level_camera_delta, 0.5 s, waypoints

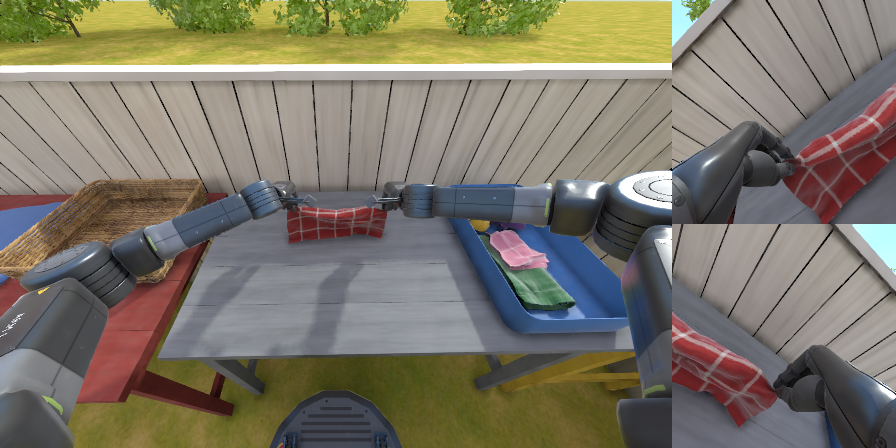R 159 466 530, -2 96 29, -4 -29 96, 0, tips 14 46 123, 22 52 126, 4 47 124, -13 47 121, -28 49 109. L -137 466 531, 1 96 28, -6 28 -96, 0, tips 17 -42 125, 23 -56 127, 2 -48 125, -13 -47 121, -28 -49 110. Base. Head 0 43. Camera 1383, 0 71 70, 100 0 0

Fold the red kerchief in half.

R499510449502500500500t506531483i497478490m501493496r500500500l500500500 L500510449502500500500t503463481i496524489m503509495l500500500 B500500500
